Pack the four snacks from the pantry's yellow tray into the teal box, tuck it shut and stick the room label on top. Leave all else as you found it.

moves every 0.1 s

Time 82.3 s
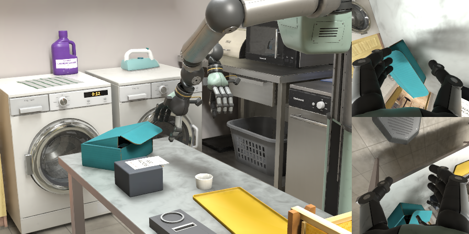C514 R541605702508591460531459414080t500451645i523548647m500548646r477548646e555509796 L493609666461586533539548421081t500551645i523452646m500452646r477452647e534509577

R501500500 L536500501500486500500e499505504
L533500501500488500500
L527499501500490501500
L521500500500492500500
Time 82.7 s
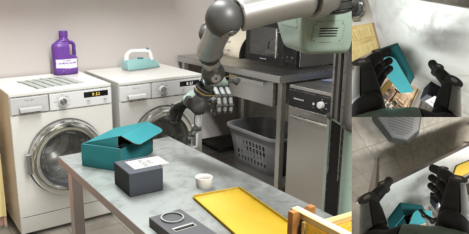C514 R541606702508591460531459414080t500451645i523548647m500548646r477548646e555509797 L506609666455585526551549429080t500550645i523452646m500452646r477452647e534512578

L515499499500494500500
L509500499
L504500499500499500500
hold
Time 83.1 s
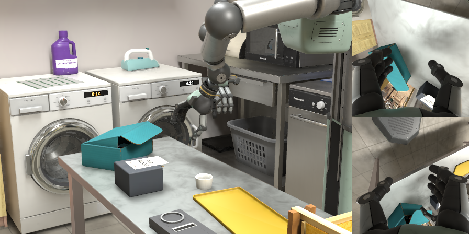C514 R541606702508591460531459414080t500451645i523548647m500548646r477548646e555509796 L509609666454586524555549432080t500550645i523452646m500452646r477452647e534514580

hold
hold
hold
R501500498 L502500498
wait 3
